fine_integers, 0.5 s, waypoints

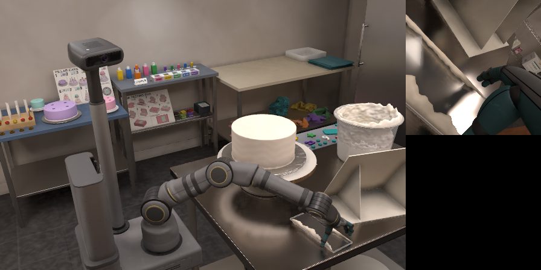R 565 -326 13, 1 0 -100, 100 7 1, 81, tips 13 -20 99, 18 98 99, 4 99 100. Base. Camera -253 -1080 895, 38 83 -42, 90 -43 -4
56477,-32590,1306,21416,22875,119,8060,1266,-1965,9858,1777,9798,9918,360,9853,10022,0,0,0

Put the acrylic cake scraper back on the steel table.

56477,-32603,941,21408,22874,108,8060,1267,-1365,10158,1777,9298,10218,360,9353,10322,-1,3,0
